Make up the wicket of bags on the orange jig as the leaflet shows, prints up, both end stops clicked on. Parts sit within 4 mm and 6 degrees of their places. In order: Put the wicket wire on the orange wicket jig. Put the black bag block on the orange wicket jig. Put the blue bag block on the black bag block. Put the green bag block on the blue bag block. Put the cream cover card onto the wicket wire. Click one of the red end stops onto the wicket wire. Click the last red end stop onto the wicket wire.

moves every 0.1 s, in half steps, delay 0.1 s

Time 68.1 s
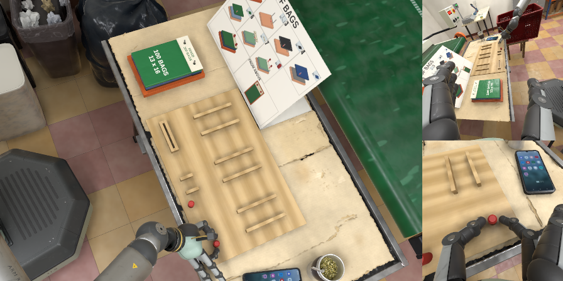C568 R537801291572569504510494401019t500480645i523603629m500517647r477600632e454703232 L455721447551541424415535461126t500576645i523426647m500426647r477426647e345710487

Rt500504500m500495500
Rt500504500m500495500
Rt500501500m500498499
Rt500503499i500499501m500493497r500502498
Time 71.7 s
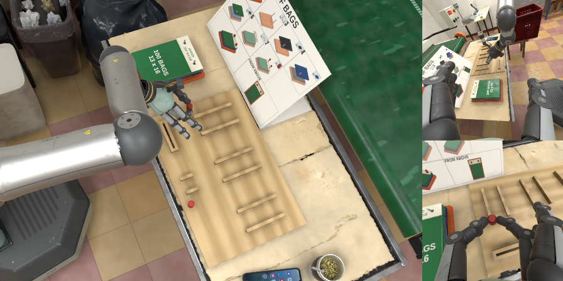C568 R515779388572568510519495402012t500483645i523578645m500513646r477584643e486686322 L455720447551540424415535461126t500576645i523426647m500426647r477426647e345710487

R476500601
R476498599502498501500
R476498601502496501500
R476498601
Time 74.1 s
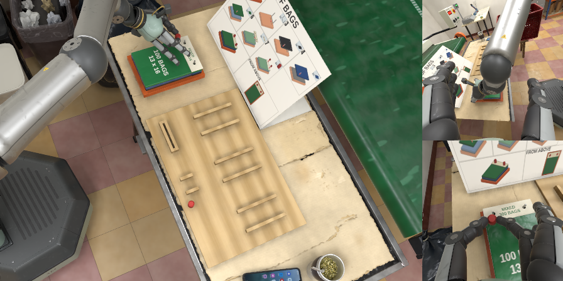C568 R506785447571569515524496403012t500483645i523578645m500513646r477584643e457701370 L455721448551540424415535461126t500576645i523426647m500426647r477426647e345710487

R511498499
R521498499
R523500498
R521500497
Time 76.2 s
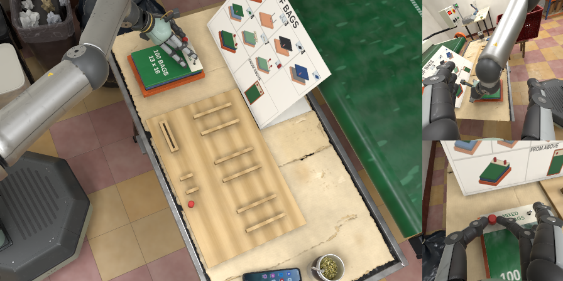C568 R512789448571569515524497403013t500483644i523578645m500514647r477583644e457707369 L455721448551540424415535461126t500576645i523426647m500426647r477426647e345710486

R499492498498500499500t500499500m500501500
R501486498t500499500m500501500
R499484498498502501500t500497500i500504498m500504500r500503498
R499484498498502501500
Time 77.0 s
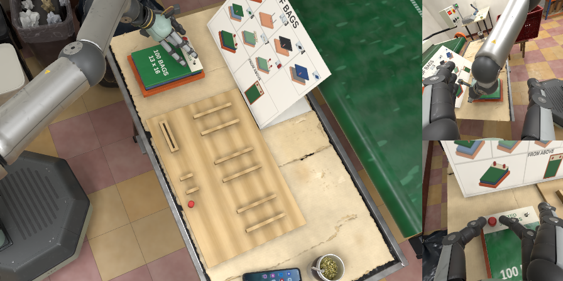C568 R512787449571569513523494403022t500479645i523588640m500519647r477590639e455706371 L455721448551540424415535461126t500576645i523426647m500426647r477426647e345710486

Rt500501501i500511491m500498500r500508493
R499498498t500504501m500494500
hold
Rt500505500m500494500
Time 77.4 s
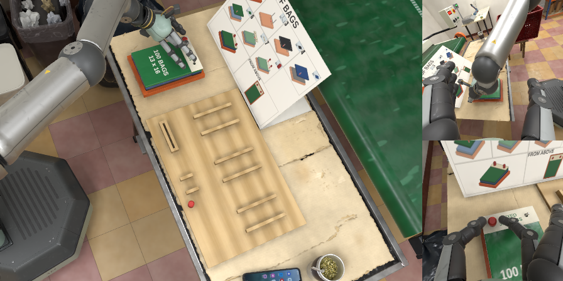C568 R512787449571569513523494403020t500480645i523601630m500518647r477601630e455706371 L455721448551540424415535461126t500576645i523426647m500426647r477426647e345710486

Rt500506500m500494500
Rt500506500m500494500r500501500
Rt500506500m500494500
Rt500506500m500497500
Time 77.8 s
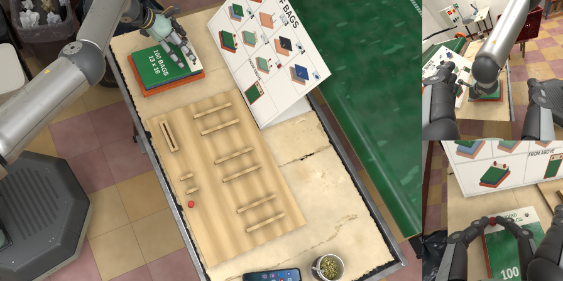C568 R512787449571569513523494403007t500486645i523603629m500511647r477603629e455706371 L455721448551540424415535461126t500576645i523426647m500426647r477426647e345710486

Rt500503499i500500501m500495498r500499501
R499504496t500505497i500496504m500490495r500497503
R499510496i500494505r500494505
R498516493t500506497i500493506m500489495r500494505
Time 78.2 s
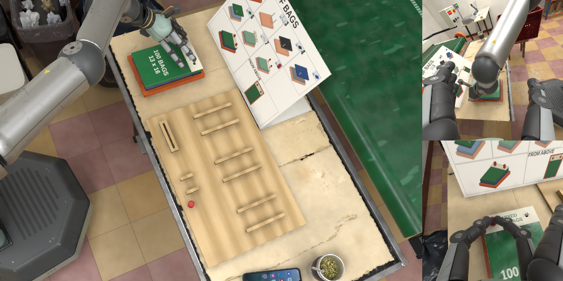C568 R513787449571569513523494403003t500489645i523603629m500509647r477602629e455706371 L455721448551540424415535461126t500576645i523426647m500426647r477426647e345710486

R498522493i500495504m500489496r500494505
R500526492i500495504r500494504
R500530492t500506498i500497502r500496503
hold
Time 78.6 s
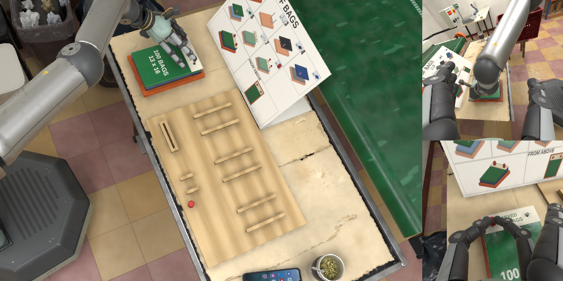C568 R513788449572568514523495403002t500489644i523595635m500509647r477595635e455707371 L455720447552540424415536461126t500576645i523426647m500426647r477426647e345710486

Rr500497502
Ri500498501
Ri500497502r500498501
R498526491t500505499m500492497
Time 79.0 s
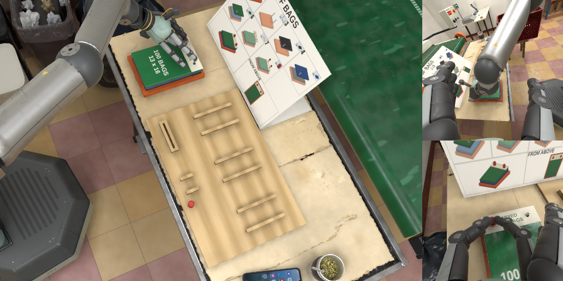C568 R513788449572568514523495403003t500489644i523593637m500509647r477591638e454708371 L455720447552540424415536461126t500576645i523426647m500426647r477426647e345710486

R497516495t500502499i500501500m500497499
R497502497t500499500i500502499m500501500r500501499
R499496498
R499492498t500499500i500501499m500501500
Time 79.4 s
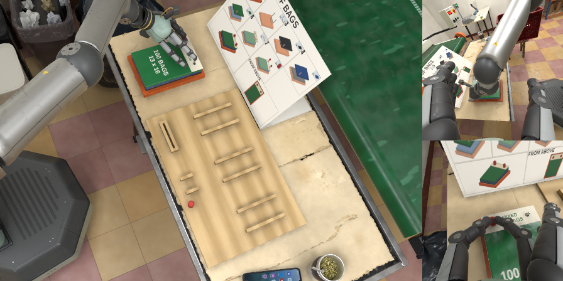C568 R512787449572569513523495403004t500488644i523593637m500510647r477590638e454707371 L455721447551540424415535461126t500576645i523426647m500426647r477426647e345710486

Rt500498500i500501499m500501500r500501500
R497498495t500496500i500501499m500503500
R497506495t500493500i500501499m500507500r500504498
R499512496t500491500i500511491m500509500r500506495
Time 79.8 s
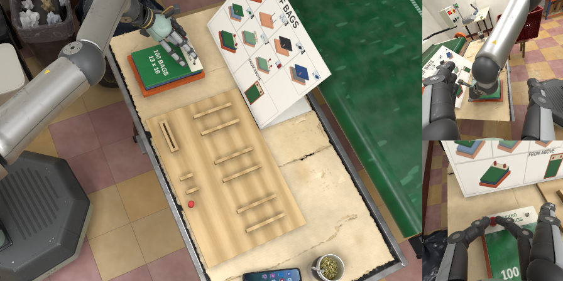C568 R512787449571569513523494403007t500486644i523590639m500511647r477592637e455706371 L455721447551540424415535461126t500576645i523426647m500426647r477426647e345710487

R499514498t500494501m500507500r500508494
R499512498r500507494
R499506496t500498500i500506495
Rt500499500i500504497
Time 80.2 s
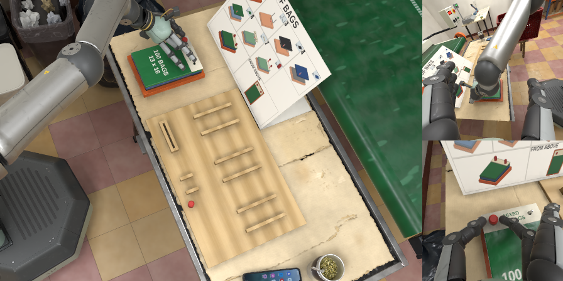C568 R512790449571569513523494403023t500479645i523595635m500520647r477600632e454708371 L455721448551540424415535461126t500576645i523426647m500426647r477426647e345710486

Rr500502499
Ri500504497
Rt500502500i500505495m500498500
Rt500505500i500504496m500494500
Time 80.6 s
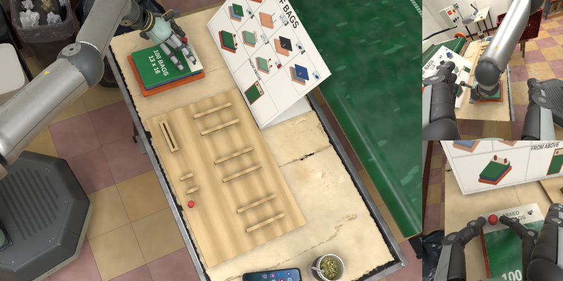C568 R512790449571569513523494403024t500478645i523599633m500520647r477603629e454709371 L455721447551540424415535461126t500576645i523426647m500426647r477426647e345710486

R499496496t500505500
Rt500505500m500494500
Rt500505500m500497500
Rt500501500m500497499
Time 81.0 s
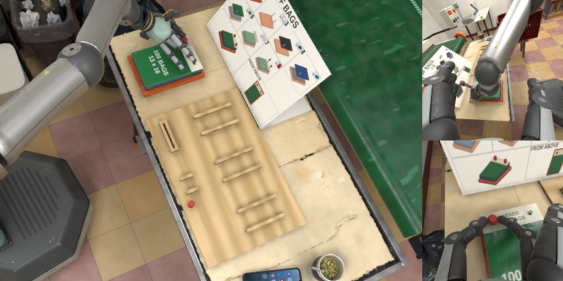C568 R512790449571569513523494403016t500483645i523599633m500516647r477601631e454708371 L455721448551540424415535461126t500576645i523426647m500426647r477426647e345710486

Rt500504498i500503498m500492496r500500499
R499494496t500507497i500499501m500487494r500496503
R499492496i500495504m500487495r500493505
R499490496t500508497i500493506r500494505
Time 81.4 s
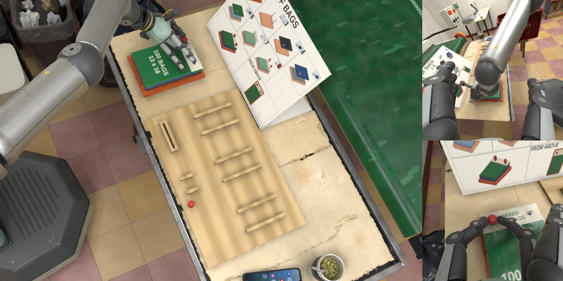C568 R512790449571569513523494403013t500483645i523600632m500514646r477598633e454708371 L455721448551540424415535461126t500576645i523426647m500426647r477426647e345710486

R499492496i500493505m500487495r500496503
Rt500508497i500494504
Rr500499501
Rt500509497
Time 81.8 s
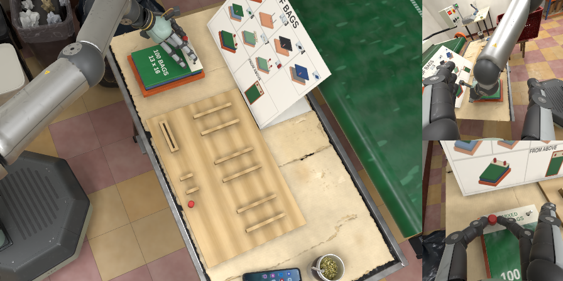C568 R512789449571569513523494403013t500484645i523589640m500514646r477590639e454708371 L455721448551540424415535461126t500576645i523426647m500426647r477426647e345710486

Ri500502498r500499501
hold
R497500495
R497504495
R497506495
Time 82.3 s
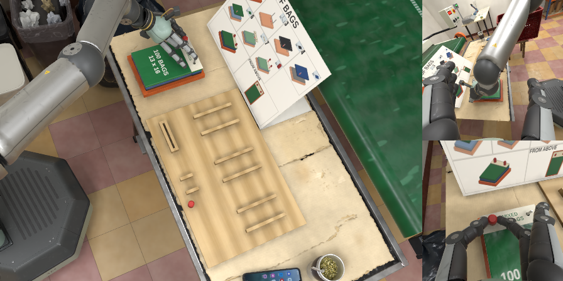C568 R512789449571569513523494403012t500484645i523584643m500514646r477589640e454708371 L455721448551540424415535461126t500576645i523426647m500426647r477426647e345710486

R499504496
hold
hold
R497498495
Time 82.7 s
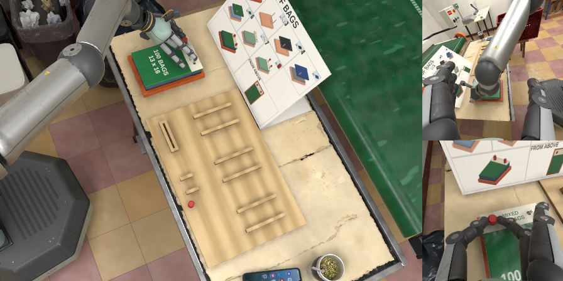C568 R512790449571569513523494403012t500484645i523584643m500514646r477589640e454708371 L455721448551540424415535461126t500576645i523426647m500426647r477426647e345710486

hold
hold
Rt500506498i500504498m500490497
Rt500502499i500501499m500497499
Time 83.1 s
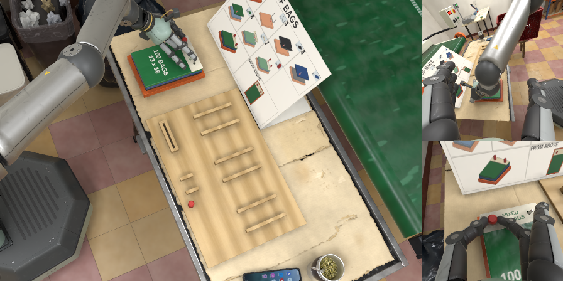C568 R512790449571569513523494403012t500484645i523584643m500514646r477589640e454708371 L455721448551540424415535461126t500576645i523426647m500426647r477426647e345710486

Rt500499500i500499500m500501500
Ri500499501
Rt500499500
Rt500499500m500501500
Rt500497500i500502499m500503500r500502498
Rt500493500i500508495m500507500r500506496
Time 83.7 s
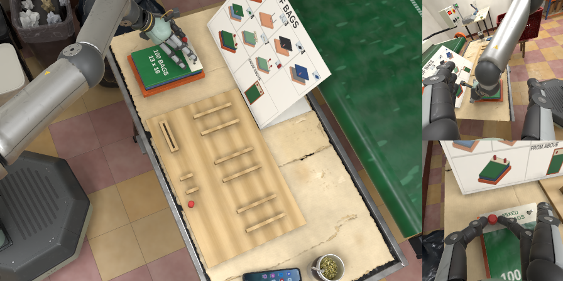C568 R512790449571569513523494403017t500482645i523584643m500516647r477589640e454708371 L455721448551540424415535461126t500576645i523426647m500426647r477426647e345710486

Rt500493500i500512491r500508494
Rt500495500i500509494r500510492
Rt500498500i500511491r500508493
Rr500506495
